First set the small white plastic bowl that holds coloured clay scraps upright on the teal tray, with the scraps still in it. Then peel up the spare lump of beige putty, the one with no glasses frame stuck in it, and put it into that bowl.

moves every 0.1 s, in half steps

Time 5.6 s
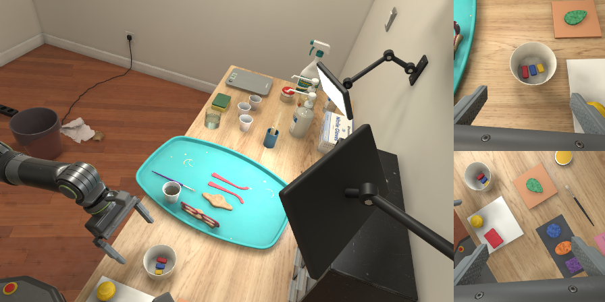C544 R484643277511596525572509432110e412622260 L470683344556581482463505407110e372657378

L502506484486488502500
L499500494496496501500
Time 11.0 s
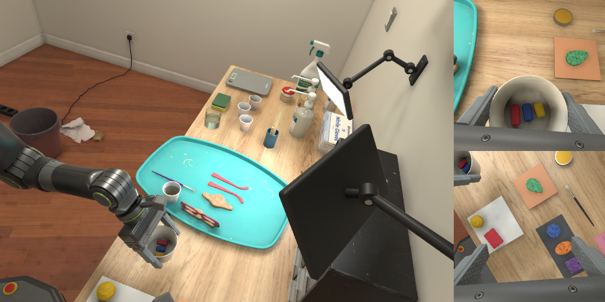C544 R484643277511596525572509432110e412622260 L490678338556580481468500405083e394656374

L504496567500496500500
L506496590500494500500
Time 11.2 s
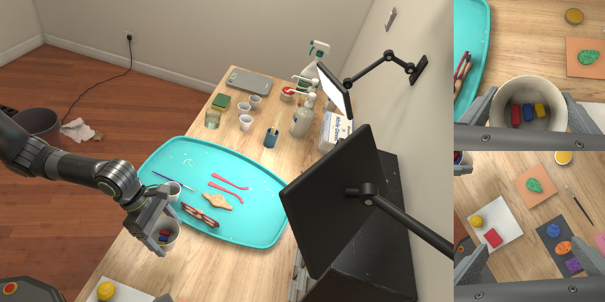C544 R484643277511596525572509432110e412622260 L490678346556581482469500405083e394654383

L509496599500494500500
L508498603500494500500
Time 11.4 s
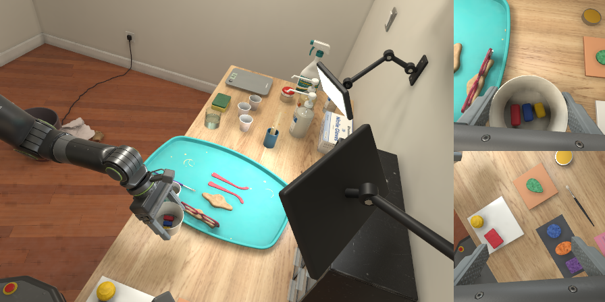C544 R484643277511596524572509432110e412622260 L492678359557581483472500404083e394650394

L508496603500494498500
L506496602502494498500
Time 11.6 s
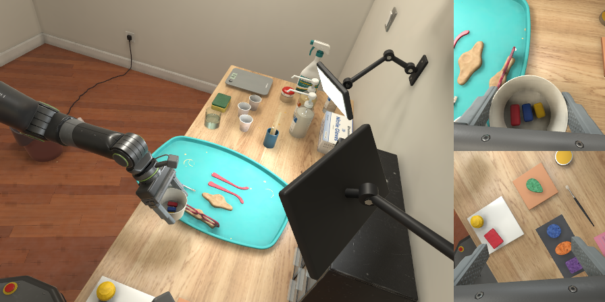C544 R484643277511596525572509432110e412622260 L493678371558580485474500403083e394644405

L506496602502494500500
L508496603500494500500
